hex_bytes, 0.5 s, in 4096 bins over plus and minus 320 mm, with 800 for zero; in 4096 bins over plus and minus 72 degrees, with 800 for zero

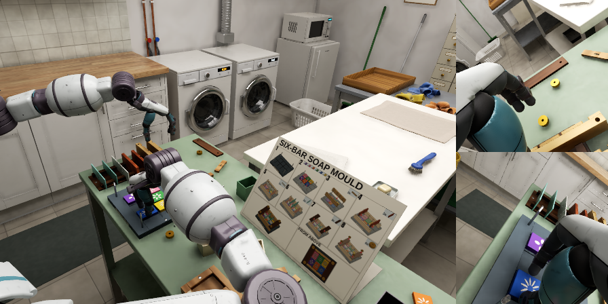R -245 682 760, 0 100 1, -64 0 77, 14, tips 21 34 153, 23 82 155, 9 55 89. L -262 601 1124, 0 100 0, -76 0 -66, 89, tips 21 -6 153, 34 -114 155, 9 -115 155. Base. Camera 728, 2 52 86, 100 -4 0

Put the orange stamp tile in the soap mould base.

75864A7827FD803884DD78008008008008008008007FA81380180282C80080080091C8007A08027FF86D801800870802800800800
